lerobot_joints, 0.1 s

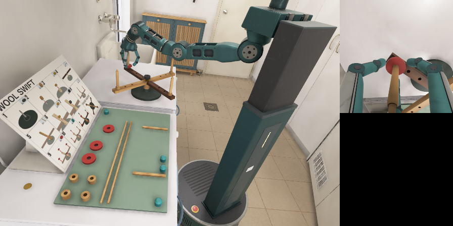R joints -37 69 41 -10 -69 -164, 621 393 117, 3 4 -100, -93 -37 -4, 58, tips 0 -37 153, 32 19 152, -32 19 153. Torso joints 589. Base. Camera -517 777 621, 68 -44 -58, -47 -87 12
{"j1.pos": -37.3, "j2.pos": 69.3, "j3.pos": 41.2, "j4.pos": -10.1, "j5.pos": -69.1, "j6.pos": -163.7, "grip.pos": 39, "thumb_x.pos": 0.0, "thumb_y.pos": -37.0, "thumb_z.pos": 152.8, "index_x.pos": 32.1, "index_y.pos": 18.5, "index_z.pos": 152.4, "middle_x.pos": -32.3, "middle_y.pos": 18.7, "middle_z.pos": 152.6, "t1.pos": 589.0, "forward.pos": 0.0, "left.pos": 0.0, "turn_left.pos": 0.0}

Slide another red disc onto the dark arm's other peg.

{"j1.pos": -37.3, "j2.pos": 69.5, "j3.pos": 41.4, "j4.pos": -10.0, "j5.pos": -69.5, "j6.pos": -163.9, "grip.pos": 40, "thumb_x.pos": 0.0, "thumb_y.pos": -37.2, "thumb_z.pos": 152.8, "index_x.pos": 31.9, "index_y.pos": 18.7, "index_z.pos": 152.3, "middle_x.pos": -33.1, "middle_y.pos": 19.2, "middle_z.pos": 152.5, "t1.pos": 589.0, "forward.pos": 0.0, "left.pos": 0.0, "turn_left.pos": 0.0}
